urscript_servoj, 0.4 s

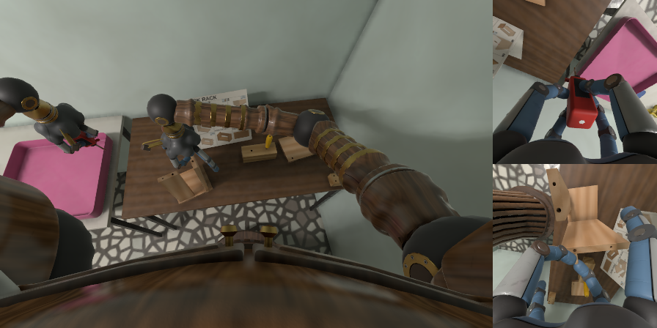R joints -3 54 -81 97 55 -102 117, 459 236 354, 0 0 -100, 92 -40 1, 1, tips 0 -9 162, 115 0 177, -1 11 162, -115 0 177. L joints 99 84 -105 119 63 -74 22, 504 624 418, 19 17 -97, -98 8 -18, 31, tips 0 25 176, 15 -12 173, -21 -25 176, -34 13 179. Torso joints 616. Base. Camera 97 9 1078, 42 0 -91, 2 -100 0
servoj([-0.0554, 0.9490, -1.4057, 1.6941, 0.9523, -1.7761, 2.0450]) # right
rq_move(253) # right
set_thumb([0.000, -0.009, 0.162]) # right
set_index([0.115, 0.000, 0.177]) # right
set_middle([-0.001, 0.011, 0.162]) # right
set_ring([-0.115, 0.000, 0.177]) # right
servoj([1.7198, 1.4623, -1.8286, 2.0738, 1.1014, -1.2877, 0.3788]) # left
rq_move(215) # left
set_thumb([0.000, 0.025, 0.176]) # left
set_index([0.015, -0.012, 0.173]) # left
set_middle([-0.021, -0.025, 0.176]) # left
set_ring([-0.034, 0.013, 0.179]) # left
set_torso([0.616])
set_base([0.000, 0.000, 0.0000])

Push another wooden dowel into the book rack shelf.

servoj([-0.0506, 0.9346, -1.4171, 1.6819, 0.9384, -1.7536, 2.0340]) # right
rq_move(255) # right
set_thumb([0.000, 0.001, 0.152]) # right
set_index([0.108, 0.000, 0.180]) # right
set_middle([0.000, -0.005, 0.149]) # right
set_ring([-0.109, 0.000, 0.180]) # right
servoj([1.7205, 1.4629, -1.8279, 2.0744, 1.1016, -1.2874, 0.3780]) # left
rq_move(234) # left
set_thumb([0.005, -0.004, 0.156]) # left
set_index([-0.012, -0.003, 0.154]) # left
set_middle([-0.010, 0.015, 0.150]) # left
set_ring([0.021, 0.006, 0.135]) # left
set_base([0.000, 0.000, -0.0004])
